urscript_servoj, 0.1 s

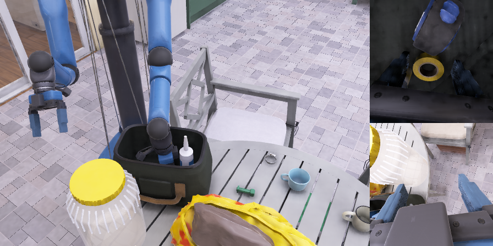R joints 0 19 117 0 -92 24, 635 -216 1084, 70 0 -72, -29 -91 -28, 94. L joints -9 41 40 -7 -81 99, 652 151 818, 3 11 -99, -100 2 -2, 76. Torso joints 711. Camera 1443 107 1764, -74 10 -66, 17 99 -4
servoj([0.0007, 0.3261, 2.0437, 0.0004, -1.6006, 0.4188]) # right
rq_move(0) # right
servoj([-0.1561, 0.7126, 0.7065, -0.1159, -1.4114, 1.7298]) # left
rq_move(49) # left
set_torso([0.711])

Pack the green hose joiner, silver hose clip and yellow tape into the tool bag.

servoj([0.0009, 0.3254, 2.0454, 0.0007, -1.6012, 0.4187]) # right
servoj([-0.1621, 0.6876, 0.8116, -0.1125, -1.4778, 1.7762]) # left
